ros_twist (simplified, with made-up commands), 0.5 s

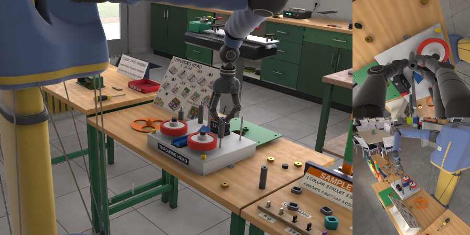R 548 -392 952, -2 0 -100, -91 42 2, 10, tips 0 -17 176, 15 16 177, -15 16 177. Base. Camera -515 -1518 1548, 55 75 -36, 81 -58 3

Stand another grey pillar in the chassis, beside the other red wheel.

twist: {linear: {x: -0.001, y: 0.000, z: -0.087}, angular: {x: 0.00, y: 0.00, z: 0.00}}
gripper: {position: 0.000}
thumb: {thumb_x: 0.000, thumb_y: 0.000, thumb_z: 0.000}
index: {index_x: 0.000, index_y: 0.000, index_z: 0.000}
middle: {middle_x: 0.000, middle_y: 0.000, middle_z: 0.000}
cmd_vel: {linear: {x: 0.000, y: 0.000}, angular: {z: 0.000}}
